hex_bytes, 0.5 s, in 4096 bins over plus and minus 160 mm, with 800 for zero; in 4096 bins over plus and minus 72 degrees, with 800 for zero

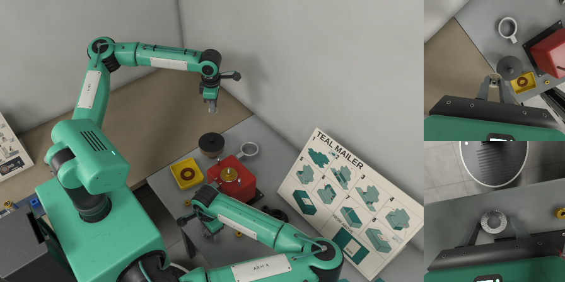R -64 1128 551, 0 100 0, -60 0 80, 70. L -40 921 958, 1 100 0, -14 1 -99, 22. Base. Camera 1142, -4 76 65, 100 5 0

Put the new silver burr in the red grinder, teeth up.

7FE7FE7A28018047F793D800800800800800800D84800800800
